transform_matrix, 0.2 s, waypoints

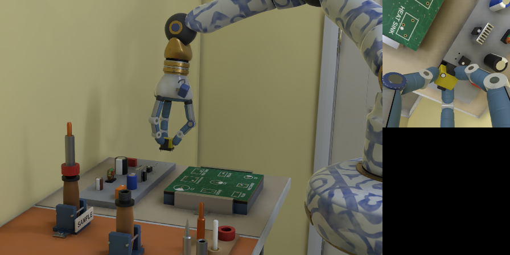R 489 -338 90, 10 17 -98, 97 -24 5, 21, tips 0 -18 145, 17 10 146, -14 11 145. Base. Camera 419 1029 455, 1 -97 -24, -100 -2 2
matrix: 0.229 0.968 0.099 0.489 0.954 -0.244 0.174 -0.338 0.192 0.054 -0.980 0.090; gripper: 0.021; thumb: 0.000 -0.018 0.145; index: 0.017 0.010 0.146; middle: -0.014 0.011 0.145
base: 0.000 0.000 0.000

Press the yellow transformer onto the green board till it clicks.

matrix: 0.259 0.963 0.075 0.470 0.955 -0.267 0.130 -0.295 0.145 0.038 -0.989 0.108; gripper: 0.036; thumb: 0.000 0.018 0.119; index: -0.026 -0.015 0.103; middle: 0.026 -0.014 0.104
